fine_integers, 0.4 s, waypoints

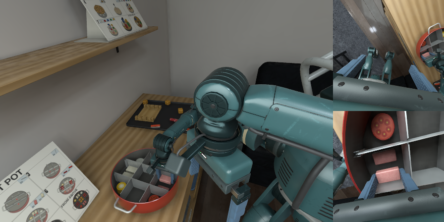R 373 -387 45, 0 -1 -100, 66 -75 0, 54. L 413 -52 402, 0 0 -100, 0 -100 0, 110. Base. Camera 574 121 725, -35 -78 -52, -90 44 -6
37313,-38697,4451,29372,10978,-106,5445,41337,-5181,40185,-31414,-2,-4,11000,0,0,0

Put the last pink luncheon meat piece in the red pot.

37355,-38733,2070,29368,10967,-82,5272,41336,-5173,40190,-31414,-3,-4,11000,-16,-30,0
